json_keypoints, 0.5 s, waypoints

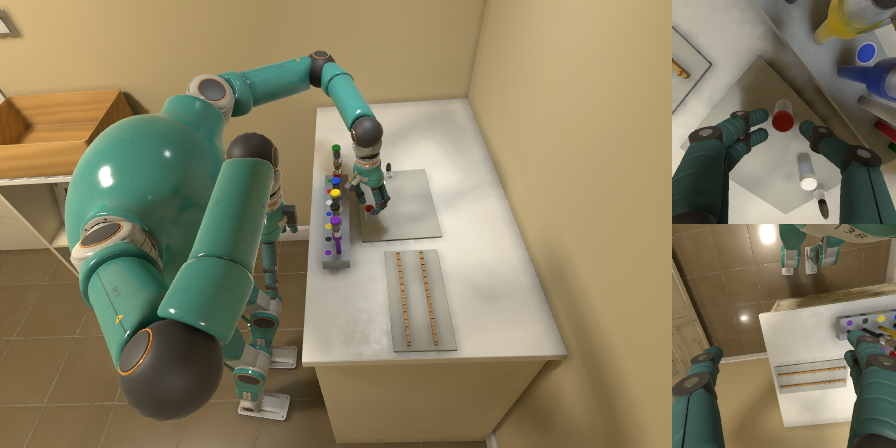R 278 -142 1078, 0 0 -100, 0 100 0, 126, tips 0 -75 146, 12 74 147, -12 74 147. L 425 195 877, 1 0 -100, -77 64 -1, 32, tips 0 25 145, 12 -24 147, -12 -24 147. Base. Camera 468 -575 1670, -12 65 -75, 99 10 -7
{"right": {"points": [278.3, -142.0, 1198.4, 277.9, -215.3, 1078.5, 277.9, -69.2, 1078.2], "thumb": [0.0, -74.9, 145.6], "index": [11.5, 73.6, 146.7], "middle": [-11.5, 73.6, 146.7]}, "left": {"points": [423.2, 195.4, 996.6, 404.6, 211.7, 876.3, 444.5, 178.6, 876.8], "thumb": [0.0, 24.7, 145.1], "index": [11.5, -24.1, 147.0], "middle": [-11.5, -24.3, 146.7]}, "base": [0.0, 0.0, 0.000]}

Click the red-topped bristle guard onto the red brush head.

{"right": {"points": [278.5, -142.0, 1198.6, 278.2, -215.3, 1078.8, 278.1, -69.2, 1078.5]}, "left": {"points": [422.7, 195.5, 981.1, 409.1, 207.7, 860.9, 439.0, 183.0, 861.3], "thumb": [0.0, 20.2, 145.3], "index": [11.5, -20.3, 146.1], "middle": [-11.5, -20.6, 146.7]}, "base": [-0.1, -0.2, 0.000]}
